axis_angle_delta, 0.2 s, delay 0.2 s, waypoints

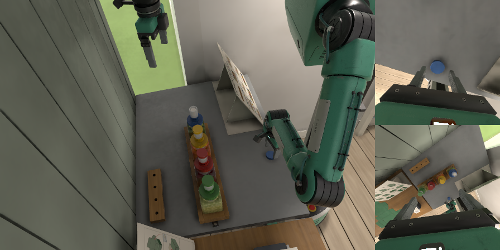R 593 187 613, 0 0 -100, -20 -98 0, 110. L 201 179 48, 0 1 -100, 32 -95 -1, 59. Base. Camera 430 874 1062, 11 -65 -75, -99 -2 -13

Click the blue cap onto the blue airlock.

right position: 0.0 0.0 0.0
left position: -0.1 0.0 -1.9; rotation: -0.77 0.36 0.54 0.8
base: -0.1 0.0 0.0
